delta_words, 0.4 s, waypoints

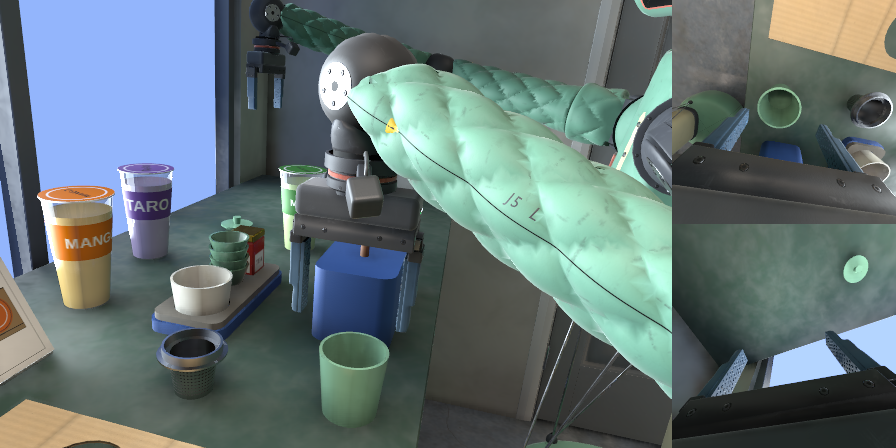R -172 73 1248, 0 100 0, -40 0 -92, 110. L 28 214 431, -1 100 1, -96 -1 26, 94. Camera 327, 2 29 96, 100 -6 0

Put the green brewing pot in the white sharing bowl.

R left 1 L right 6 down 6 near 6 tipaway 0
